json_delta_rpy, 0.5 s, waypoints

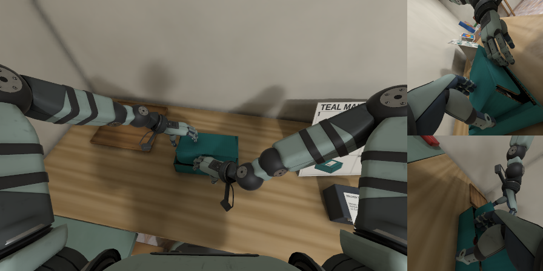R 362 2 90, 13 17 -98, 56 80 21, 66, tips 13 0 105, 18 79 105, 3 79 105, -10 79 102. L 482 79 115, 3 -18 -98, -17 97 -18, 68, tips 12 2 105, 17 -79 105, 3 -78 105, -10 -79 102. Base. Head 1 54. Camera 127 2 646, 59 1 -81, 2 -100 0

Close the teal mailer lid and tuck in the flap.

{"right": {"position": {"x": -4.6, "y": 0.8, "z": -0.4}, "rotation": {"roll": 0.0, "pitch": 0.1, "yaw": -0.2}, "thumb": {"thumb_x": 0.0, "thumb_y": -0.9, "thumb_z": 0.4}, "middle": {"middle_x": 0.0, "middle_y": 0.6, "middle_z": 0.0}, "ring": {"ring_x": -1.2, "ring_y": 0.6, "ring_z": -0.1}}, "left": {"position": {"x": -5.2, "y": 0.6, "z": -12.9}, "rotation": {"roll": 0.3, "pitch": 0.3, "yaw": -0.1}, "thumb": {"thumb_x": -0.1, "thumb_y": 0.0, "thumb_z": 0.0}, "index": {"index_x": 1.1, "index_y": 1.3, "index_z": 0.3}, "middle": {"middle_x": 0.1, "middle_y": -0.6, "middle_z": 0.0}, "ring": {"ring_x": 0.0, "ring_y": -0.2, "ring_z": 0.0}}}
